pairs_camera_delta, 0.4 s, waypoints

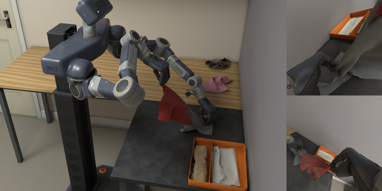R 87 -66 1473, 15 85 50, 95 3 -32, 0, tips 14 41 124, 21 52 126, 4 50 126, -13 47 121, -28 49 110. L 346 151 1825, -8 91 40, -75 -32 58, 0, tips 16 -44 121, 22 -57 125, 4 -56 124, -12 -52 121, -28 -55 110. Base. Camera 1129, -1 -84 -54

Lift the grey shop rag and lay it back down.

R: position x=-3 y=-2 z=-5 rotation rx=-0.1 ry=+0.0 rz=+0.0 thumb thumb_x=+3 thumb_y=+20 thumb_z=-8 index index_x=-1 index_y=-14 index_z=-6 middle middle_x=+0 middle_y=-6 middle_z=-3 ring ring_x=+0 ring_y=+0 ring_z=+0 little little_x=+0 little_y=+0 little_z=+0 | L: position x=+0 y=+1 z=+4 rotation rx=+0.2 ry=-0.2 rz=-0.1 thumb thumb_x=+1 thumb_y=-12 thumb_z=-5 index index_x=-1 index_y=+11 index_z=-4 middle middle_x=+0 middle_y=+3 middle_z=-1 ring ring_x=+0 ring_y=+0 ring_z=+0 little little_x=+0 little_y=-1 little_z=+0 | base forward=-1 left=+0 turn_left=+0.0
